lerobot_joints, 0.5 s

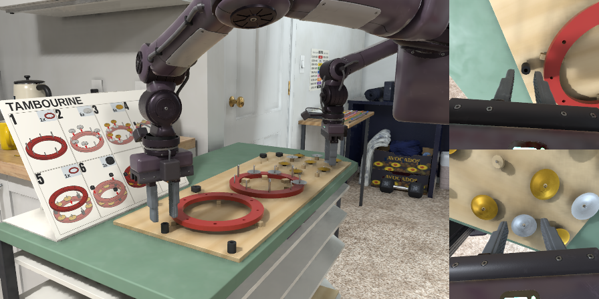R joints 105 73 -126 121 -68 -8 106, 362 -315 34, 0 0 -100, 50 -87 0, 51. L joints 101 58 -119 91 -70 5 98, 491 356 52, 0 0 -100, -42 -91 0, 30. Torso joints 769. Base. Camera 24 887 334, 51 -83 -22, -85 -52 0
{"right_j1.pos": 104.9, "right_j2.pos": 72.7, "right_j3.pos": -126.4, "right_j4.pos": 121.0, "right_j5.pos": -68.5, "right_j6.pos": -7.6, "right_j7.pos": 105.5, "right_grip.pos": 46, "left_j1.pos": 100.7, "left_j2.pos": 58.1, "left_j3.pos": -118.9, "left_j4.pos": 91.2, "left_j5.pos": -69.9, "left_j6.pos": 5.1, "left_j7.pos": 97.7, "left_grip.pos": 27, "t1.pos": 768.6, "forward.pos": 0.0, "left.pos": 0.0, "turn_left.pos": 0.0}

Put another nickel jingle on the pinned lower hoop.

{"right_j1.pos": 104.9, "right_j2.pos": 72.7, "right_j3.pos": -126.4, "right_j4.pos": 121.1, "right_j5.pos": -68.5, "right_j6.pos": -7.5, "right_j7.pos": 105.6, "right_grip.pos": 30, "left_j1.pos": 100.7, "left_j2.pos": 58.0, "left_j3.pos": -118.9, "left_j4.pos": 91.2, "left_j5.pos": -69.9, "left_j6.pos": 5.1, "left_j7.pos": 97.7, "left_grip.pos": 27, "t1.pos": 768.6, "forward.pos": 0.0, "left.pos": 0.0, "turn_left.pos": 0.0}
